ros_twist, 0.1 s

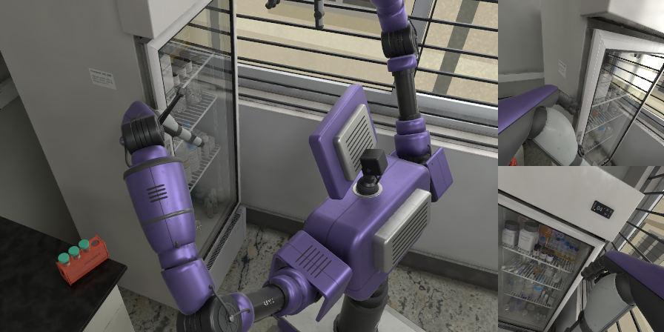R 613 -171 640, 8 20 -98, 98 16 11, 168, tips 26 -19 216, 37 182 218, 7 183 219, -22 184 213, -49 181 180. L 601 422 478, 7 -67 -74, -99 -10 0, 168, tips 26 19 216, 40 -184 218, 11 -183 219, -17 -70 116, -38 -69 105. Camera -324 1060 1393, 49 -52 -70, -73 -68 0

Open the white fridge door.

right_twist: {linear: {x: 0.001, y: 0.000, z: 0.000}, angular: {x: 0.00, y: 0.00, z: 0.00}}
right_gripper: {position: 0.168}
right_thumb: {thumb_x: 0.000, thumb_y: 0.000, thumb_z: 0.000}
right_index: {index_x: 0.000, index_y: 0.000, index_z: 0.000}
right_middle: {middle_x: 0.000, middle_y: 0.000, middle_z: 0.000}
right_ring: {ring_x: 0.000, ring_y: 0.000, ring_z: 0.000}
right_little: {little_x: 0.000, little_y: 0.000, little_z: 0.000}
left_twist: {linear: {x: -0.097, y: -0.034, z: -0.004}, angular: {x: 0.08, y: -0.02, z: -0.06}}
left_gripper: {position: 0.168}
left_thumb: {thumb_x: 0.000, thumb_y: 0.000, thumb_z: 0.000}
left_index: {index_x: -0.001, index_y: 0.010, index_z: 0.004}
left_middle: {middle_x: 0.000, middle_y: 0.000, middle_z: 0.000}
left_ring: {ring_x: 0.000, ring_y: 0.000, ring_z: 0.000}
left_little: {little_x: 0.000, little_y: 0.000, little_z: 0.000}
